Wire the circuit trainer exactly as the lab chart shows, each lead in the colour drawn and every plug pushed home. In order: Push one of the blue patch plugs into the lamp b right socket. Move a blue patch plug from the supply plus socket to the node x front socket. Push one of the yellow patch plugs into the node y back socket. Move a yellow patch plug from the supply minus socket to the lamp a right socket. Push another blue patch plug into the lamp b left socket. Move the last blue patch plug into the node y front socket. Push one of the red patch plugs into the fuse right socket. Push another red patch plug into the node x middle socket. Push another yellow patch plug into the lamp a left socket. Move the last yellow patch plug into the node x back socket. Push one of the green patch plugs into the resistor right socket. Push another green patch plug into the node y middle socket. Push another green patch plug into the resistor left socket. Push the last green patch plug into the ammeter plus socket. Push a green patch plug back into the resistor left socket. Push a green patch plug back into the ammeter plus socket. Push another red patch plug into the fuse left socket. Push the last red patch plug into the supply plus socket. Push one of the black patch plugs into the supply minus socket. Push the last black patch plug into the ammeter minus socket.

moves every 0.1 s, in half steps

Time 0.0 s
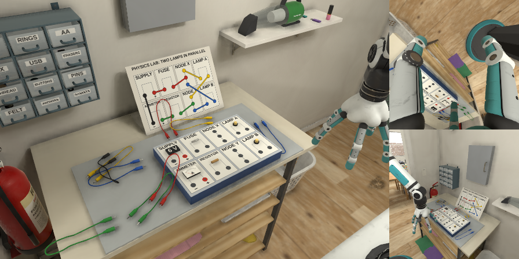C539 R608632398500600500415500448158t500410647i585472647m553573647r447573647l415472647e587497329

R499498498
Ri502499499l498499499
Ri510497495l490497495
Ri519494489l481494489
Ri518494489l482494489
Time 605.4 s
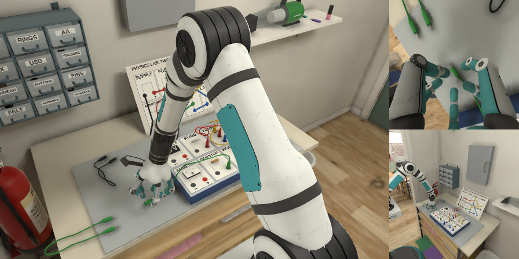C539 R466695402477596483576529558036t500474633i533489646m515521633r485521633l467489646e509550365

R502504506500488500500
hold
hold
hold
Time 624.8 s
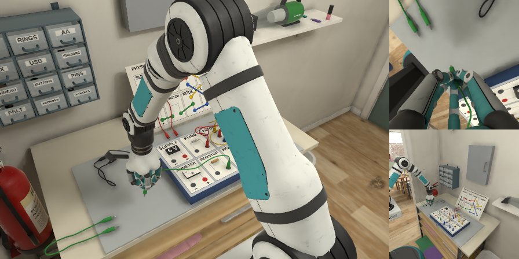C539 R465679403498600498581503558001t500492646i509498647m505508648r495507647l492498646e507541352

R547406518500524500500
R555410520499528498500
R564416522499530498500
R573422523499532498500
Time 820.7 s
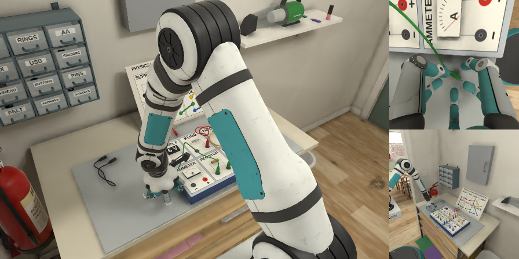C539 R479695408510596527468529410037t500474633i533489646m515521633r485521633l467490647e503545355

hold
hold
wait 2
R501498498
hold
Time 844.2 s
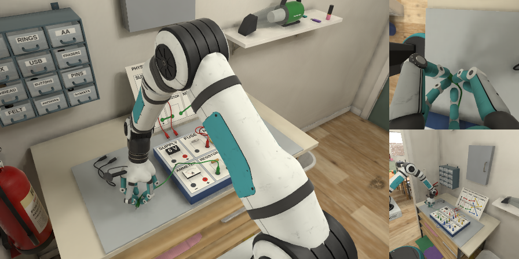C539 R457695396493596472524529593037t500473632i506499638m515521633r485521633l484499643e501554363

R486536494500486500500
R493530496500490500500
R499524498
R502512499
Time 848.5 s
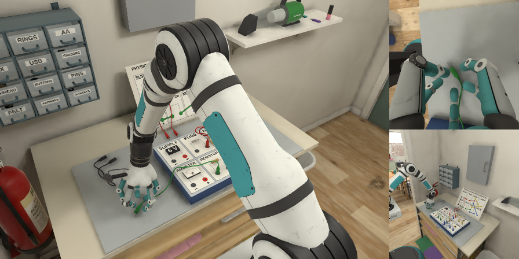C539 R457696395489596473537529588037t500473632i530490646m515521633r485521633l469490646e501554364

Rl504501499
Ri496501499l504501499
Ri496501499l504501499
Ri496501499l504501499
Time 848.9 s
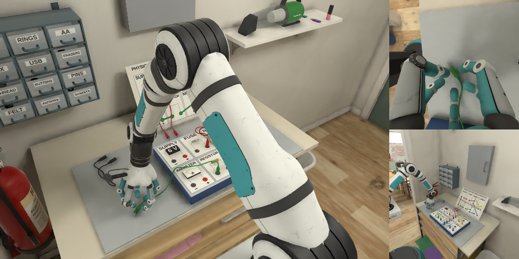C539 R457696395489596473537529588037t500473632i526491645m515521633r485521633l474491645e501554364

Ri496501498l504501498
Ri496501498l504502498
Ri496501498l504502498
Ri497501498
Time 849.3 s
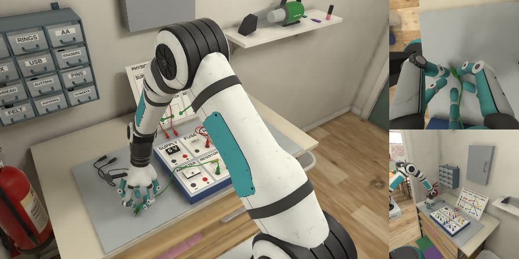C539 R457696395489596473537529588037t500473632i521493643m515521633r485521633l478493643e501554364

Ri497501499l503501499
R502500499
R502508499l502501499
R502516499i498501499l502501499
R502520499i498501499l502501499
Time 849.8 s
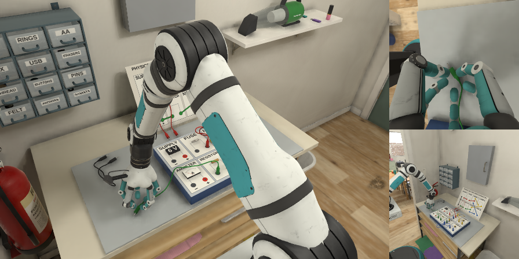C539 R457698395489596473537529588037t500473632i519494642m515521633r485521633l481494642e500555364

R504518499l502500499
R504514499i498501499l502500499
R502508501
Rl502501500
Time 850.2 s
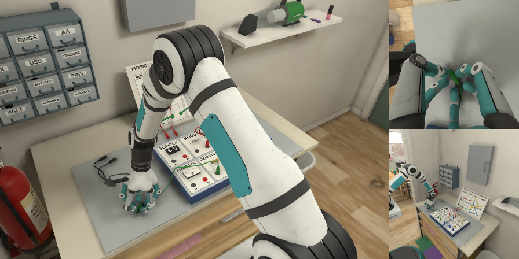C539 R457702395489596473537529588037t500473632i517494641m515521633r485521633l482494641e499558366

R502500499i498501500
R502500499l502501500
Rl502501499
R502500499i498501499l502501499
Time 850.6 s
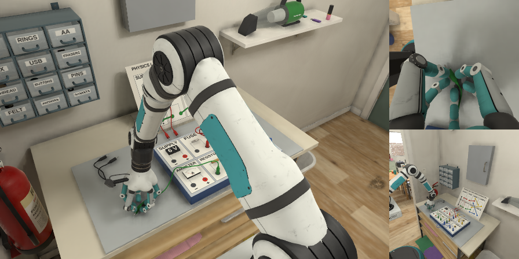C539 R457702395489596473537529588037t500473632i515495641m515521633r485521633l485495641e499558366

Ri498501499l502501499
R502500499i498501499l502500499
R502500499i498500499l502500499
Ri498500499l502500499
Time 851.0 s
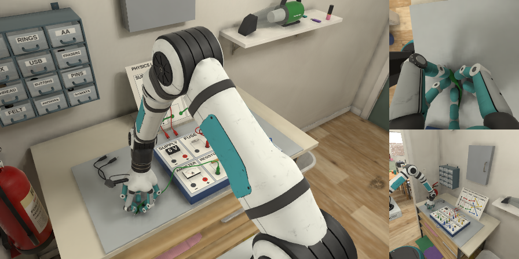C539 R457702395489596473537529588037t500473632i513496640m515521633r485521633l487496640e499558366

Ri498500499
Rl502501499
Ri498501499
hold
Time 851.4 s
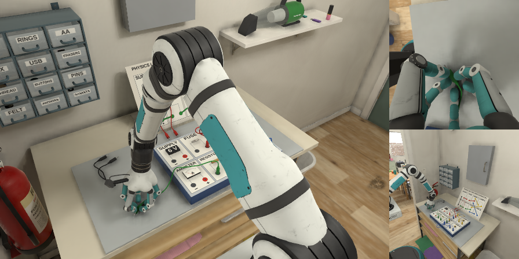C539 R457702395489596473537529588037t500473632i512496639m515521633r485521633l488496639e499558366

hold
R504502499i489503495l511503495
R504504499
R502504499
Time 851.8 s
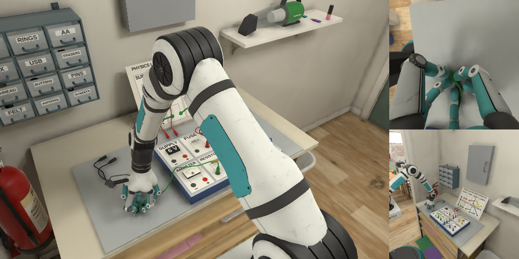C539 R457703395489596473537529588037t500473632i511497639m515521633r485521633l489497639e499558366

R502506499
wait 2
Ri488503494l511503494
Ri488503493l512504493
hold
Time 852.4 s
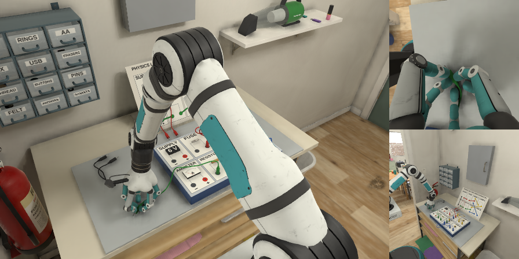C539 R457703395489596473537529588037t500473632i510497640m515521633r485521633l489497640e499559366

hold
Rl513503493
hold
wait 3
R504492499
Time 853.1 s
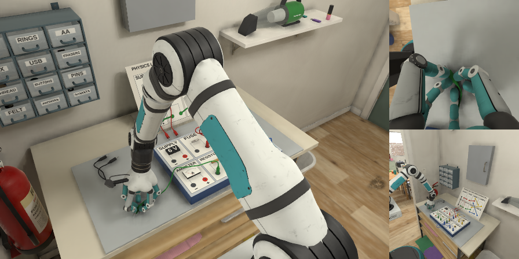C539 R457702395489596473537529588037t500473632i510498640m515521633r485521633l489497640e499559366

R504478499
R504462499
R503452497
R501454498
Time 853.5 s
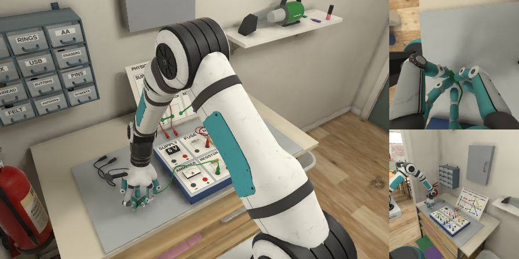C539 R457695395489596473537529588037t500473632i511499640m515521633r485521633l490499640e501554363

R502464499
R502478501
hold
hold
hold
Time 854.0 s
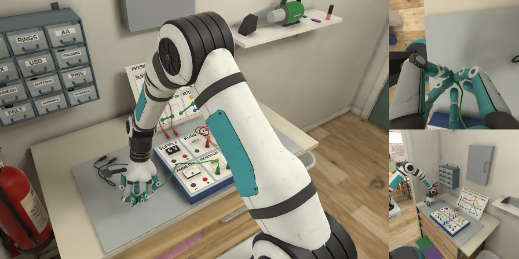C539 R457691395489596473537529588038t500473632i511499640m516522635r484522635l490499640e502551362

hold
Rm500501504r499501504
Ri488502493l512502493
Rm501501504r499501504
Rm502502504r498502504l512502494
Ri488502493m502503504r498503504
Rm502503504r498503504
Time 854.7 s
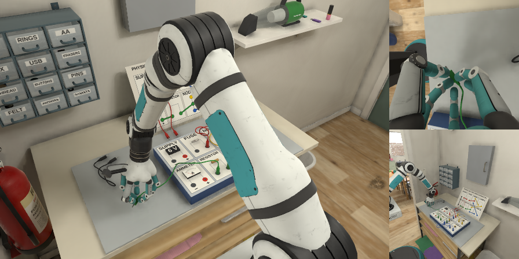C539 R457691395489596473537529588042t500473632i511500641m518525640r482525640l490500641e502551362

Ri488502493m502503504r498503504l512502493
hold
hold
hold
Rm496494502r505494502
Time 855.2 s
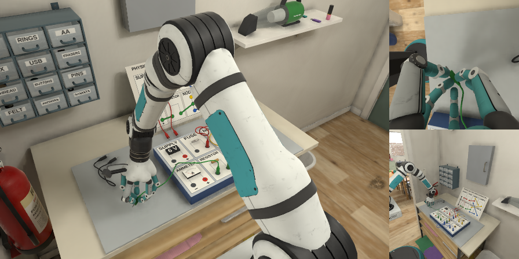C539 R457691395489596473537529588046t500473632i511501641m519527643r480527643l490501641e502551362

Ri488502493l512502493
Rm496493501r505494501
Rm495493501r504493501l512502494
Rm495494501r504493501
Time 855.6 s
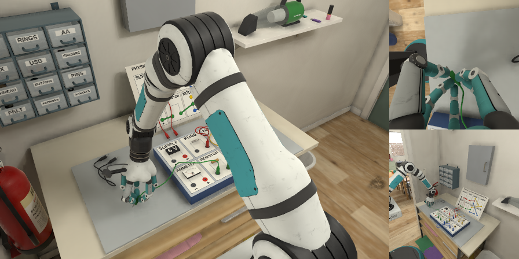C539 R457691395489596473537529588036t500473632i511502641m515520645r485521645l490502642e502551362

Ri488502493m495494501r504493501
Rm495494500r505493500
hold
Rm495493500r505494500
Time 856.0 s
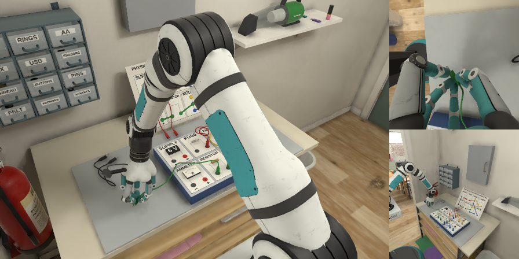C539 R457691395489596473537529588027t500473632i511502642m511516647r489515647l491502642e502551362

Rr505493500l512502493
Ri488503493m496493499l512503493
Rm496493499r505493498
Rm495494499l511505493
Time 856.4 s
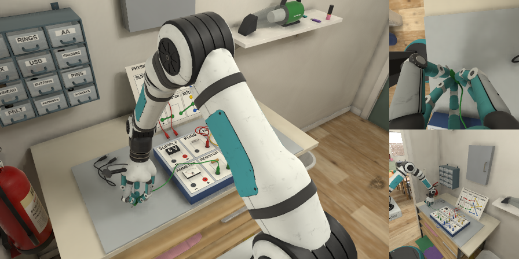C539 R457691395489596473537529588024t500473632i511501643m511514649r491513649l491500643e502551362

Rm494493498
Ri488504493m492492497r508490495l511505493
Rm492491496
Ri488504493l511506493
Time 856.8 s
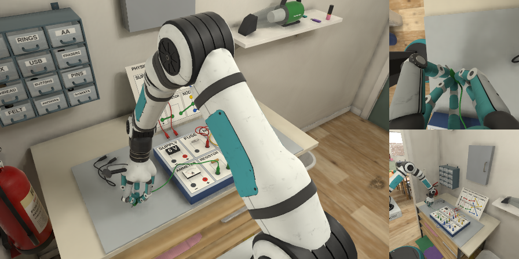C539 R457691395489596473537529588022t500473632i511500644m510513651r491512650l491500644e502551362

Ri487505492
hold
Rl511508492
hold
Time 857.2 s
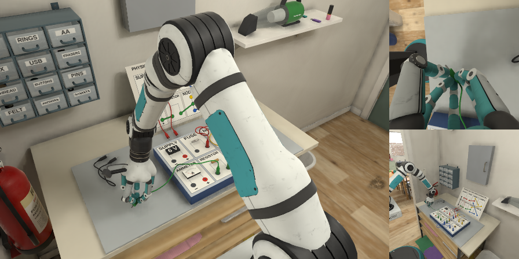C539 R457691395489596473537529588022t500473632i510500644m510512651r491511650l491500644e502551362

hold
hold
Rt500509505i508498500m500499500r500499500l492497500
Rm500499500r500499500
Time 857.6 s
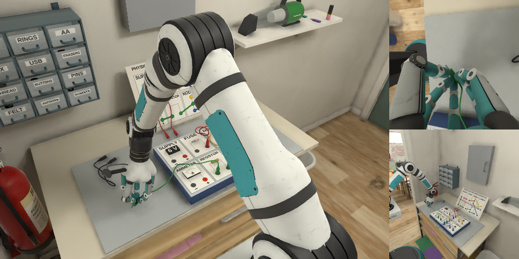C539 R457691395489596473537529588022t500475633i510500644m510512651r490512650l491500644e502551362

Rt500510505m499500500r501500500
Rt500507505i508498500m499500500l492498500
Rt500502506
Rt500497507i503499499l497500500
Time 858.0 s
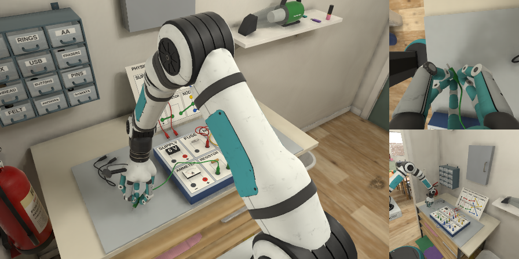C539 R457691395489596473537529588016t500485641i519498643m511513652r490512651l482497643e502551362

Rt500495506i501499500r501500500l499500500
hold
hold
Rt500513499i491499500m502506500r501500498l509500500
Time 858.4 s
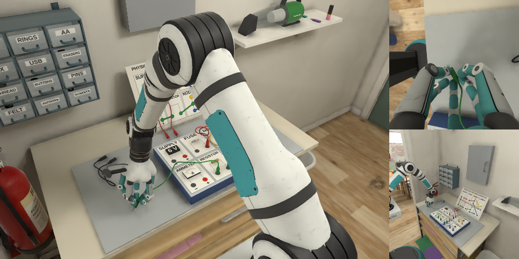C539 R457691395489596473537529588019t500480647i520497643m511513652r490512651l481497643e502551362

Rm494495496r508492494
hold
Rt500505499i492502500m494494497l508502499
Ri492502499m494497498r505497498l508502499
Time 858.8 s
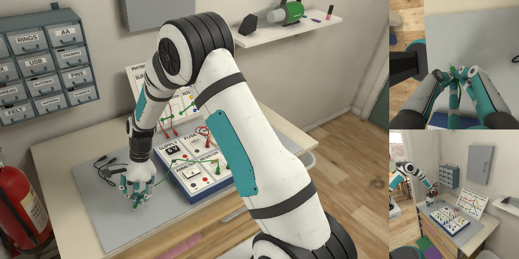C539 R457691395489596473537529588008t500491647i513496644m511512651r493508648l488496644e502551362

Ri492502499r505498498
Ri493502499l506502500
Ri495501500l505501500
hold
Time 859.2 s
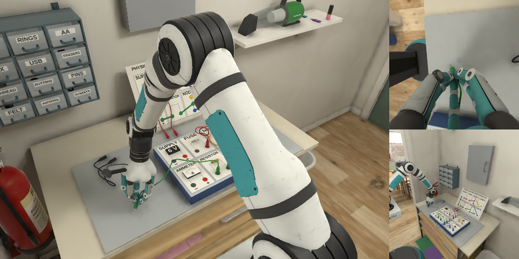C539 R457691395489596473537529588009t500491647i510498646m511512651r493509649l489497647e502551362

hold
hold
R500500492511500495500
R496500485523500492500
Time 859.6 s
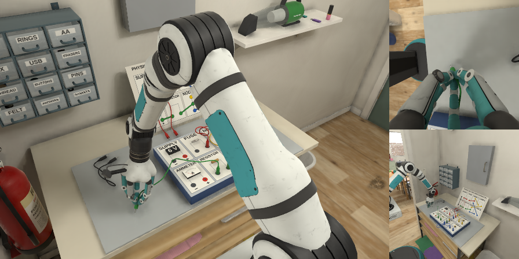C539 R457692395490597476537526589009t500490647i510498647m510512651r493509649l490497648e502550361

R495498481528500490500
R495498483528500488500
R497498490519500493500
hold
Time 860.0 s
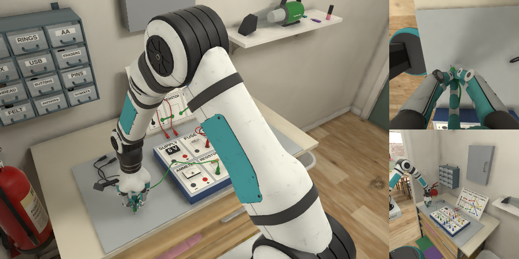C539 R456692392497600494538507592009t500490648i510498647m510512651r493509649l490497648e499546353

hold
R502498499
hold
Rt500495499i503498500m502505500r496507501l496499499
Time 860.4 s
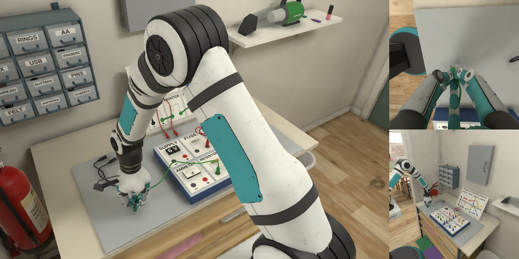C539 R456692392497600494538507592009t500490648i510498647m510512651r493509649l490497648e499546353

Rm503508500
Rm502509500r496507500l497499499
Rt500499500m501505499r497504499
Rm497496496r501498497
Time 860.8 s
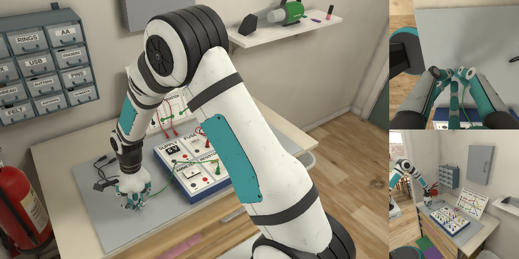C539 R456692392497600494538507592022t500486647i513496647m512520651r489516649l486496647e499546353

Rm496492496r502496498
Rr503496499
hold
hold
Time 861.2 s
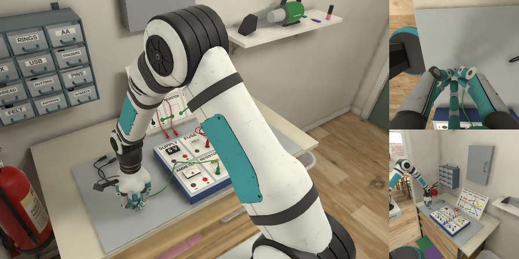C539 R456692392497600494538507592014t500486647i513496647m509513647r491513647l486496647e499546353

Rm500499500
Rr500499500
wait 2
Rt500508499i493502498m495493499r505493499l508502499
hold
Rm496494498r504494498
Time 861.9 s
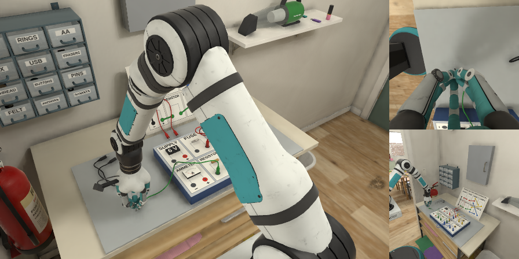C539 R456692392497600494538507592006t500490647i511497647m507509648r494509648l489497648e499546353

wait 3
Rm497496498
hold
hold
R504482499
R504464499
R502456499
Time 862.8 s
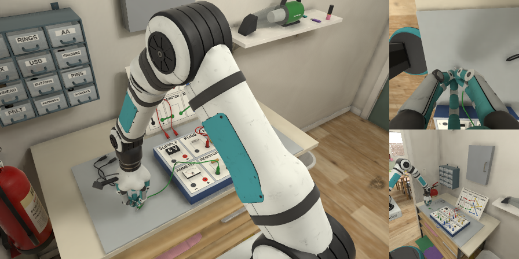C539 R456688392497600494538507592005t500490648i511497647m507509648r494509648l489497648e501544352

R502462499
R502476499
hold
hold
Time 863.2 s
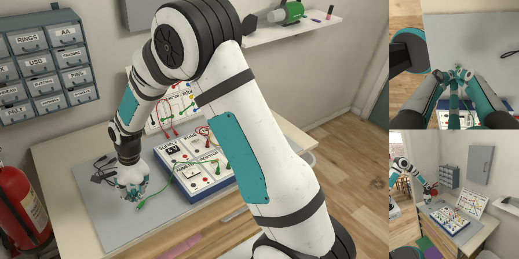C539 R456683392497600494538507592005t500490648i511497647m507509648r494509648l489497648e503541350

hold
R505490503t500493492i546485508m506509488r494509488l454485508
R505484505t500485486i595469489m509512486r491512486l405469488
R506480507i596469481m508512490r494509488l404469480
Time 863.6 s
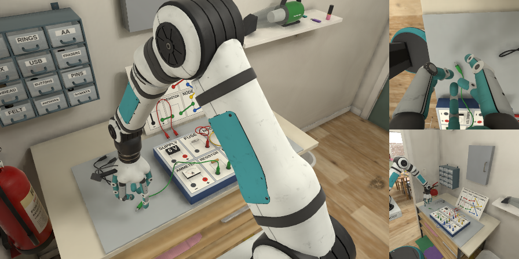C539 R457681393497600494538507592021t500481638i568478654m511515636r489514636l431478654e503541349

R506482507t500488493i564479475m507510495r493510495l435479473
R506482507i527491482m503504497r497505498
R506482507t500499499i510497491m501502498
R504488505t500499500l493498494
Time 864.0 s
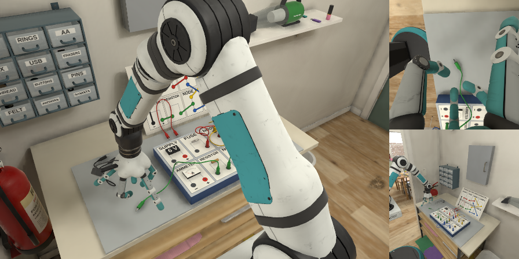C539 R457678394497600494538507592036t500474634i610464631m515521633r485521632l391465633e505539348

Rt500500499i503499497l496499496
Rt500500499l496499496
R504498499i504499496l499499499
Ri503499497
hold
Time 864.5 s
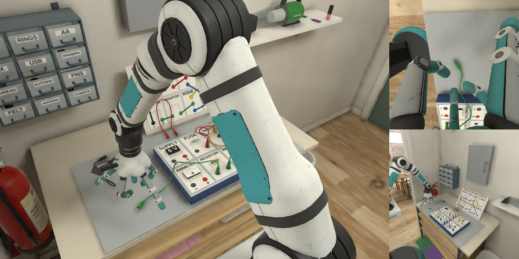C539 R457678394497600494538507592036t500474633i611464631m515521633r485521632l387463629e505539348

R502498499i505498495l500500499
Ri493502506l511504509
Ri489503509l511504510
Ri484505512l516505512
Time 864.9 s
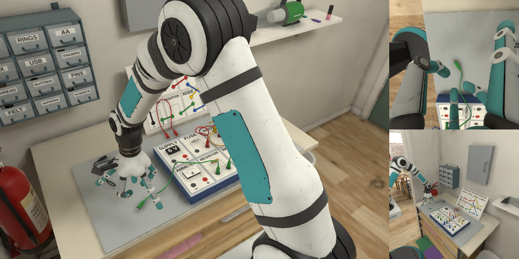C539 R457678394497600494538507592036t500474633i605466636m515521633r485521632l398467638e505539348

Ri483505511l517506510
Ri483506510l517506510
Ri482506509l518506509
Ri482506508l519506507
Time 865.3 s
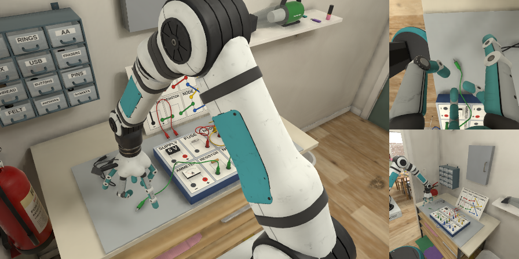C539 R457678394497600494538507592036t500474633i585472648m515521633r485521632l417473650e505539348

Ri481506506l518506506
Ri481506505l514504504
Ri481506504l513504502
Ri482506502l510503501
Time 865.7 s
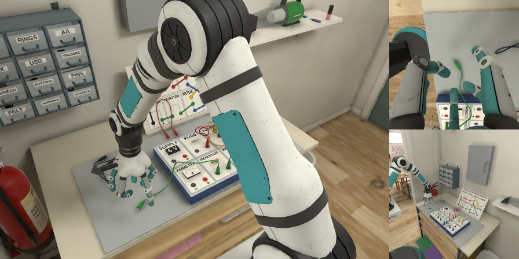C539 R457678394497600494538507592035t500475633i563479654m515521633r485521632l436479655e505539348

Ri486505501l508503501
R505510503493504504500i490503500l508503500
R508532512484510509500i492503499l507502500
R512552520477514513500i493502499
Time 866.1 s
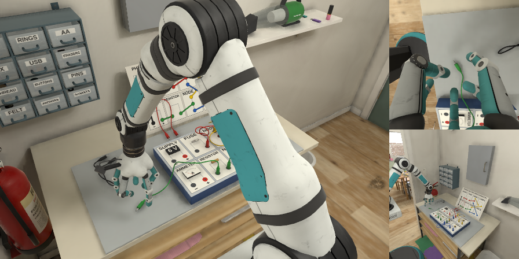C539 R458682396493599486542515589036t500474633i550484654m515521633r485521632l445482655e505542352

R512560522473516514500i494502498l506502499
R514558519478514510500i494502498l505502499
R511550516489506505500i494502498l505502499
R509534510i494502498l505502498
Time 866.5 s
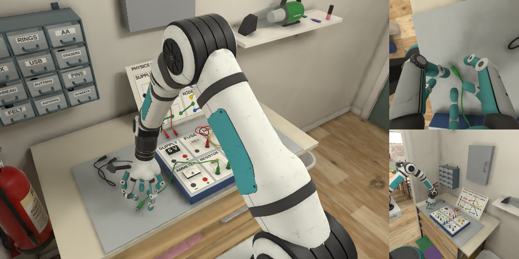C539 R460694400486596474547529583036t500474633i542486652m515521633r485521632l451484654e504552364

R505514503501500502500i494502498l505502498
Ri495502497l505502498
Ri495501497l506502498
Ri496501497l506502498
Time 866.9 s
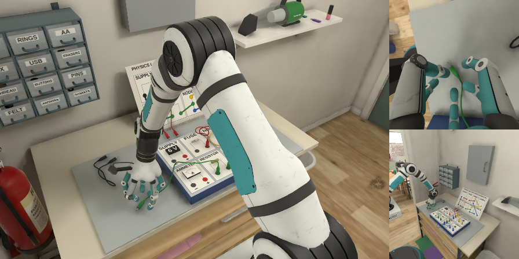C539 R460695400485596475547529583036t500474633i536488648m515521633r485521632l458487651e504554365

Ri497501498l506502497
Rl505501497
Rl505501497
Rl504501498
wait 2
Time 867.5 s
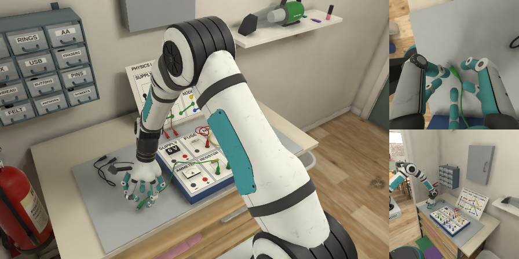C539 R460695400485596475547529583036t500474633i533489647m515521633r485521632l466489647e504554365

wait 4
R502502499500496500500
R501504498500494500500
hold
R502500499
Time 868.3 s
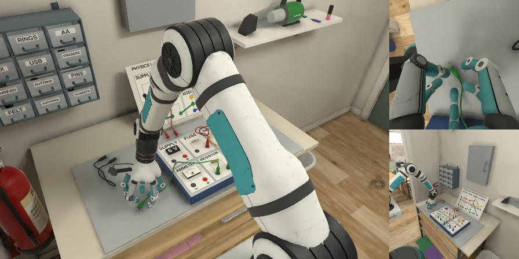C539 R460696400486596474545529584036t500474633i533489647m515521633r485521632l466489647e503554365

hold
R502498499
Ri498501500l502501500
hold
Ri496501499l504501499
Ri496501499l504501499
Ri496501499l504501499
Ri496501499l504501499
